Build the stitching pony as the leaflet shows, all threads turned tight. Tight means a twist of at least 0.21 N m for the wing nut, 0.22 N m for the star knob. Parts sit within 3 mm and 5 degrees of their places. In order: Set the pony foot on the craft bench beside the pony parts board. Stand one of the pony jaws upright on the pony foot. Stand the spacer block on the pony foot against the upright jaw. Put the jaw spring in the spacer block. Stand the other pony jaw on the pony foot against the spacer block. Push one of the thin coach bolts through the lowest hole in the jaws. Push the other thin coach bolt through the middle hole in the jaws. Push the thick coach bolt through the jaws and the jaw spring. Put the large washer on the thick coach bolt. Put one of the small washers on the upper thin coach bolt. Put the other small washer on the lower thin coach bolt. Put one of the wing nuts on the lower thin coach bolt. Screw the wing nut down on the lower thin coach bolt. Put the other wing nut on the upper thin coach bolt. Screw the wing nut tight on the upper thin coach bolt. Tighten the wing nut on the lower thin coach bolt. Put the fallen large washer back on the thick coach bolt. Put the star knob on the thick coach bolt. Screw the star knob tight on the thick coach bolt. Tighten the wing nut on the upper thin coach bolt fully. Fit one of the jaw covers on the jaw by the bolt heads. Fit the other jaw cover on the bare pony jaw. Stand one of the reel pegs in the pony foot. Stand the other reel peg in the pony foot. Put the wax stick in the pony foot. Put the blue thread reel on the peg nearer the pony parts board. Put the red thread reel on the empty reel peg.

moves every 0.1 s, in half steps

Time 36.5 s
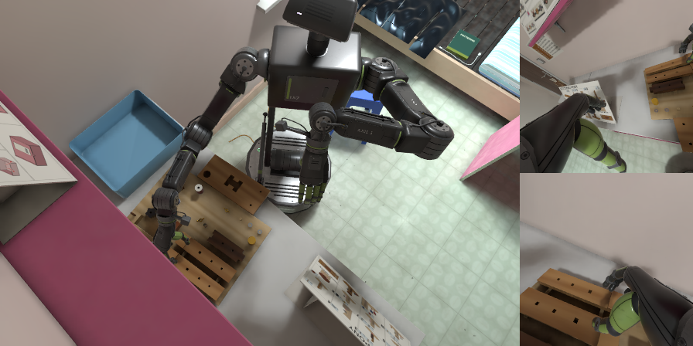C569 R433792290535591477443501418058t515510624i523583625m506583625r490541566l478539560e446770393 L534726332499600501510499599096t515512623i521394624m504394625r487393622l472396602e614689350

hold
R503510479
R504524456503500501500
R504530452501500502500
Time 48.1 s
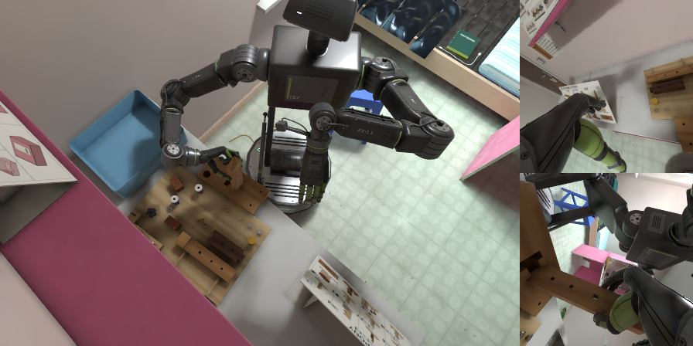C569 R479770357573545448557501582044t516517624i524576626m506576625r490543556l478542551e423760432 L534726332499600501510499599096t515512623i521394624m504394625r487393622l472396602e614689350

R501506506
R501504502
R503504501
hold
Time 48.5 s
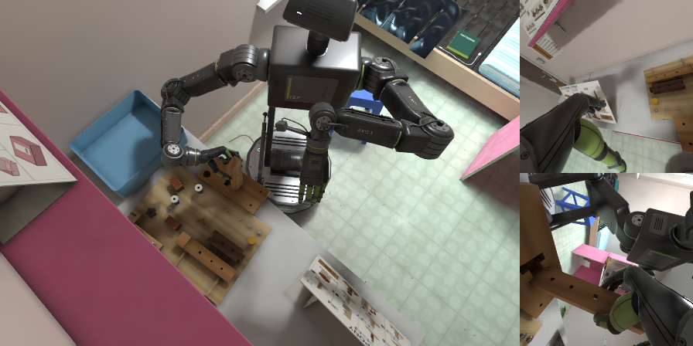C569 R479771358573544448557502582044t515517624i524576626m506576625r490543556l478542551e423760432 L534726332499600501510499599096t515512623i521394624m504394625r487393622l472396602e614690350

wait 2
Rt499521495i499489498m500490497
Rt501500500i500499500m500499500
Rt500498500i500502500m500502500
Rt500497500i500504500m500504500
Rt500490499i500511500m500511500r500499502l500499501
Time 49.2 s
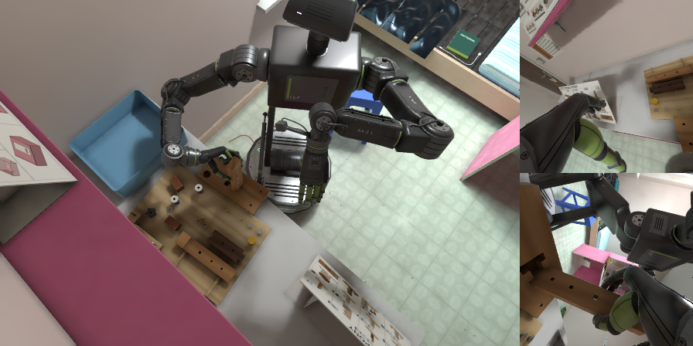C569 R479771358573544448557502582049t515514625i524578626m506578625r490543556l478542551e423760432 L534726332499600501510499599096t515512623i521394624m504394625r487393622l472396602e614690350

Rt500487499i500513500m500513500r500497503l501497503
Rt500492500i500507500m500507500r500498506l500499504
Rt500499500i500501500r500499504l501499503
R496494506r500500503l500501504
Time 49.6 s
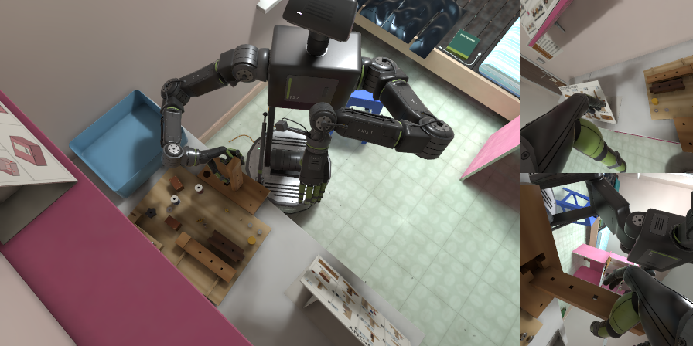C569 R479771358573544448557502582070t515504624i524589626m506589625r490540561l478540555e423760432 L534726332499600501510499599096t515512623i521394624m504394625r487393622l472396602e614690350

R483486515m500499500r500500502l501499504
R473474522r500500502l501499504
R468460526r500500502
R472456524r500500502
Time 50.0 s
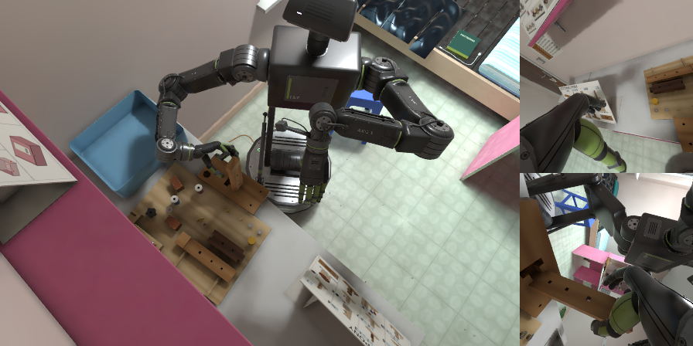C569 R474766362573544448557502582067t515506624i524588626m506588625r490540563l479539559e421756436 L534726332499600501510499599096t515512623i521394624m504394625r487393622l472396602e614690350

R478462519r500500502
R488474512r500500502
R496486506
hold
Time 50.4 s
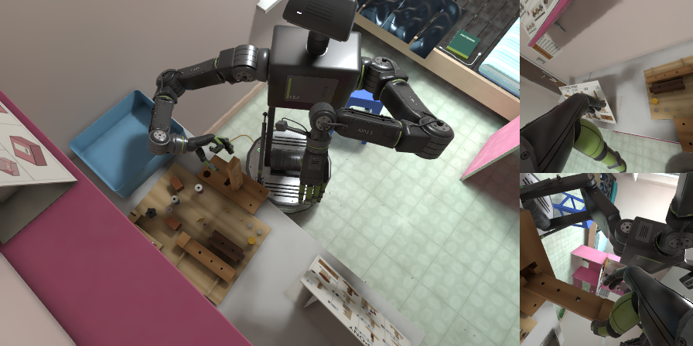C569 R470761364573544448557502582067t515506624i524588626m506588625r490540566l479539559e420754438 L534726332499600501510499599096t515512623i521394624m504394625r487393622l472396602e614690350

hold
hold
R502470510504506494500t500505501m500499500e497492512
R501438517507516488500t500514500i500495500m500494500r500501498l500500499e499492525
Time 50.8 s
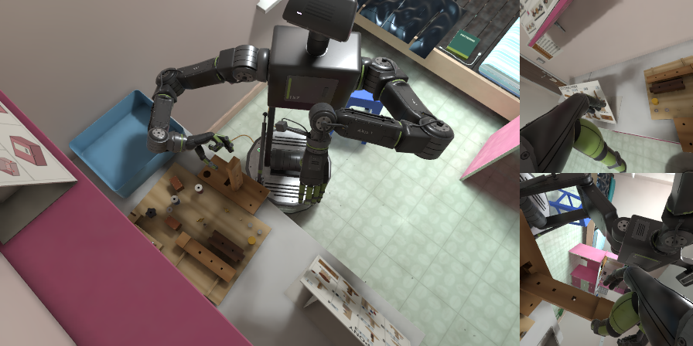C569 R470756365573543446560499580065t515508624i524588626m506587625r490540566l479539559e420753439 L534726332499600501510499599096t515512623i521394624m504394625r487393622l472396602e614690350

R502416523510522484500t500505500i500499500m500498500r500501500l500500501e503498530
R503408525511526481500t500514499i499493500m500493499r500500498l500500498e507508530
R502412523511526481500t500494500i500499500m500501500r500500501l500500501e509512524
R501422517513528481500m500501500e510514522
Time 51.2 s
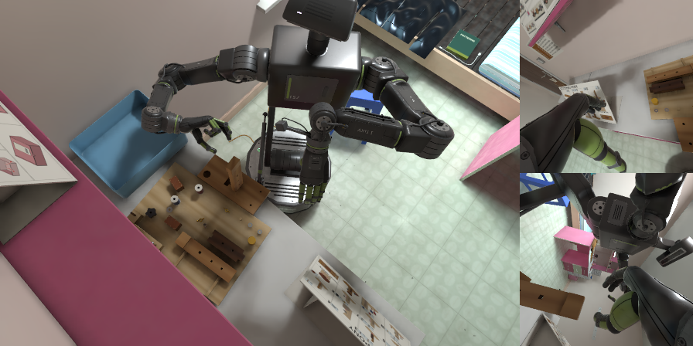C569 R470738369567539436573484567052t515516624i523582626m506583625r490540565l479539559e421754445 L534726332499600501510499599096t515512623i521394624m504394625r487393622l472396602e614690350

R502436510513528481500l500500501e511514519
R504448503513528481500e511514519
R503460496514530482500
R501470493514530482500
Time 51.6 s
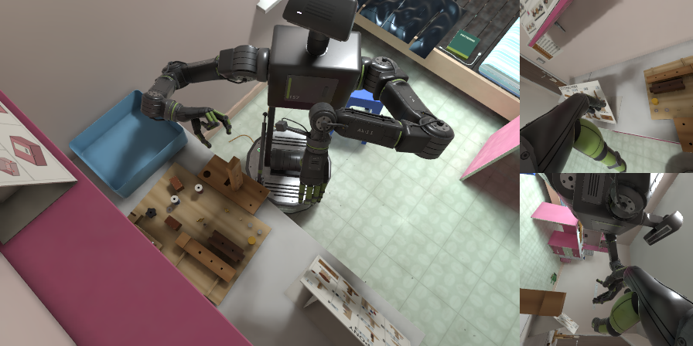C569 R469728369556538427582467546060t515509624i524584626m506584625r490540566l479539560e423756450 L534726332499600501510499599096t515512623i521394624m504394625r487393622l472396602e614690350

R501480488514528482500i500501500
R501488484515528484500
R500496480515530484500
R500504478515530484500e510504526
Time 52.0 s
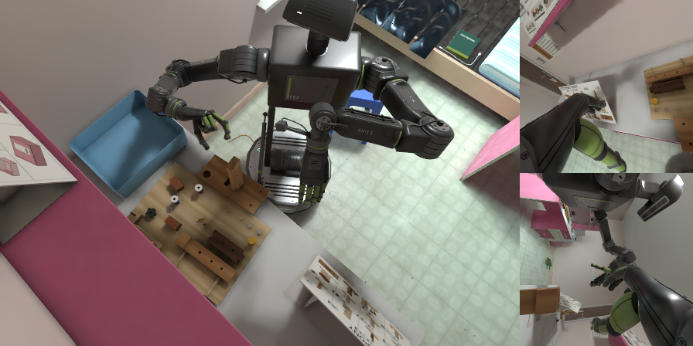C569 R468726364544541420585453523061t515509624i524584626m506585625r490540566l479539560e425759453 L534726332499600501510499599096t515512623i521394624m504394625r487393622l472396602e614690350

R501510475516530486500
R501514475516528486500
R501518473516528486500
R499522470518530487500
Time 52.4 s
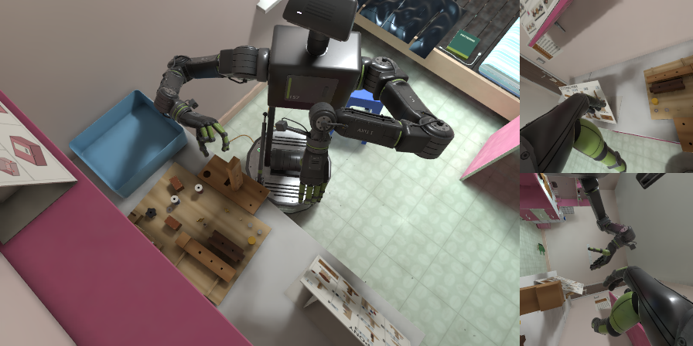C569 R468731358531548418582443498061t515509624i524584626m506585625r490540566l479539560e427758458 L534726332499600501510499599096t515512623i521394624m504394625r487393622l472396602e614690350

R498526468520530486500
R501528469518528487500e492470520
R499528470518528487500e485460516
R499530470520528486500e481452511
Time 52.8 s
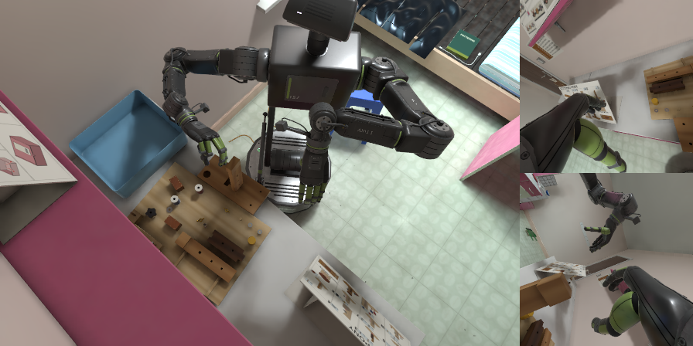C569 R466738351519557420572437472061t515509624i524584626m506585625r490540566l479539560e425752462 L534726332499600501510499599096t515512623i521394624m504394625r487393622l472396602e614690350

R499532470520528486500
R499532470520526486500e476442496
R498530472518526487500e479450488
R499528474518524487500e482464480
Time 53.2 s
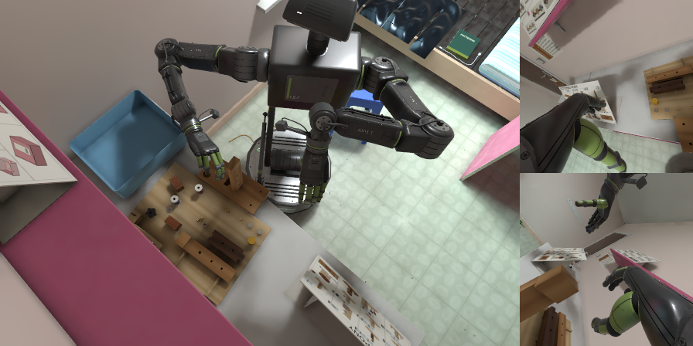C569 R465746344511567427558436450061t515509624i524584626m506585625r490540566l479539560e420740461 L534726332499600501510499599096t515512623i521394624m504394625r487393622l472396602e614690350

R500528476520524486500e489494472
R499530474522526485500
R497528475521528483500
R495528476521526483500
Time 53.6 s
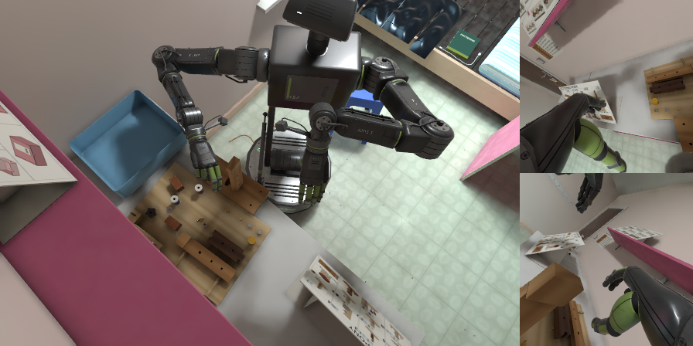C569 R464753339507577437540440431061t515509624i524584626m506585625r490540566l479539560e418741454 L534726332499600501510499599096t515512623i521394624m504394625r487393622l472396602e614690350

R496528478521526483500
R496528478521526483500
R497528479521524483500
R497530479520524482500
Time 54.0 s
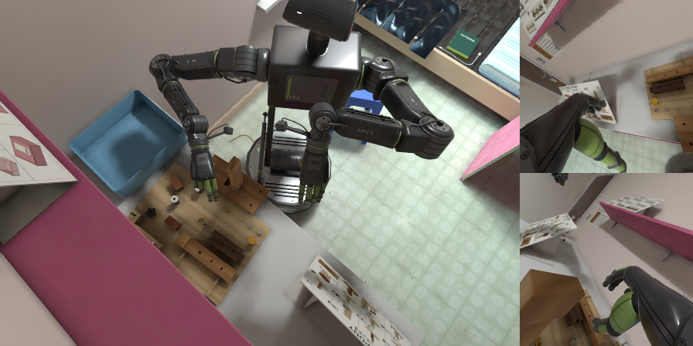C569 R463760335506586449519449416061t515509624i524584626m506585625r490540566l479539560e416742445 L534726332499600501510499599096t515512623i521394624m504394625r487393622l472396602e614690350

R497530479520526482500
R497530479520526482500
R498530477519524480500
R500532476517524481500
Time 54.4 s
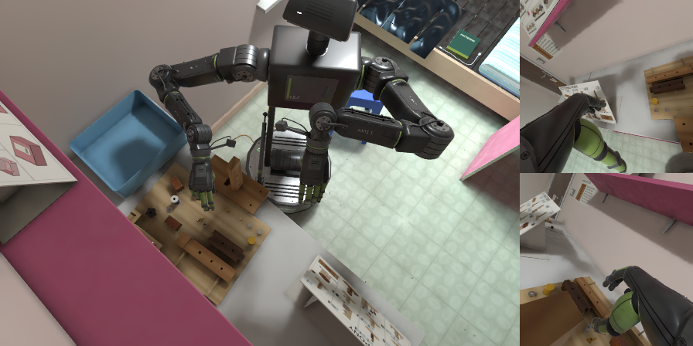C569 R462768330511591461495461408061t515509624i524584626m506585625r490540566l479539560e416745436 L534726332499600501510499599096t515512623i521394624m504394625r487393622l472396602e614690350

R501534473517524481500
R502538471517524479500
R503540465517524479500
R504544463517524479500
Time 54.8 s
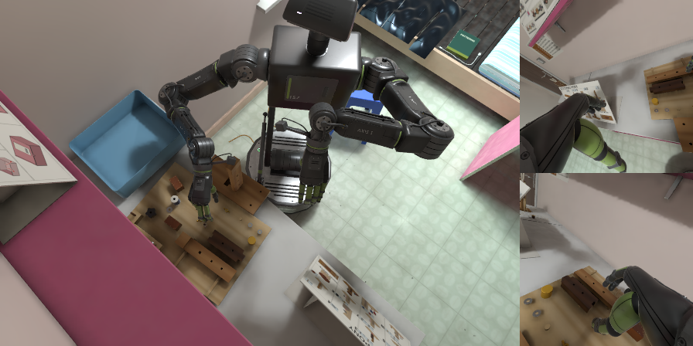C569 R462777323519594470473476407061t515509624i524584626m506585625r490540566l479539560e422758426 L534726332499600501510499599096t515512623i521394624m504394625r487393622l472396602e614690350

R505548455517524479500
R506554448514524478500
R509558440512526479500
R511562435513526481500
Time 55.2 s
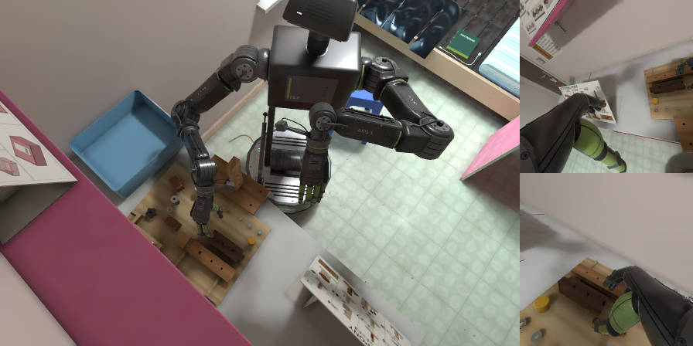C569 R463790311529593476453492412061t515509624i524584626m506585625r490540566l479539560e432768414 L534726332499600501510499599096t515512623i521394624m504394625r487393622l472396602e614689350

R510554442512522483500
R507544455507518486500
R503524474503512492500
R503506492
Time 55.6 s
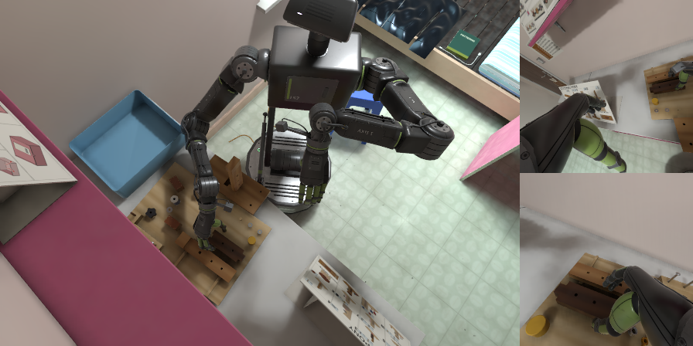C569 R465798302535591477443501418061t515509624i524584626m506585625r490540566l479539560e441773405 L534726332499600501510499599096t515512623i521394624m504394625r487393622l472396602e614689350

hold
hold
hold
Re483484497
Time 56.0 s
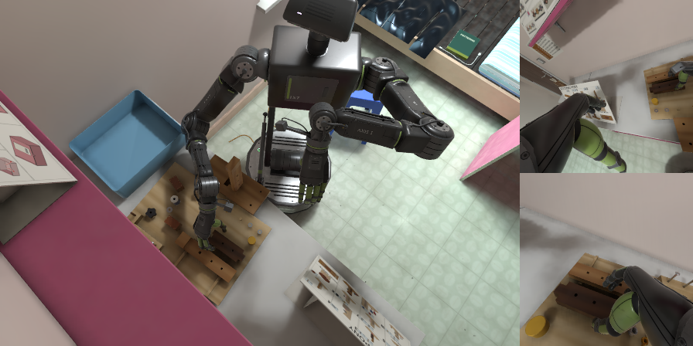C569 R465798302535591477443501418061t515509624i524584626m506585625r490540566l479539560e441774405 L534726332499600501510499599096t515512623i521394624m504394625r487393622l472396602e614689350

R502496499e465464497
Re460452495
R501496502e463452493
Re466454494
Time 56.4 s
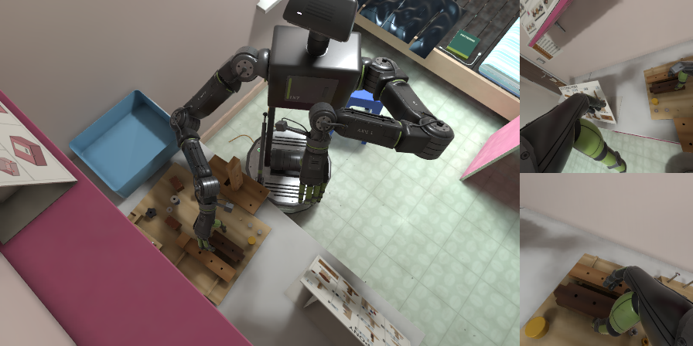C569 R465798302534591477443501418061t515509624i524584626m506585625r490540566l479539560e433765404 L534726332499600501510499599096t515512623i521394624m504394625r487393622l472396602e614689350

R504496503500498500500e470454492
Re473452490
Re478454491
Re485466492
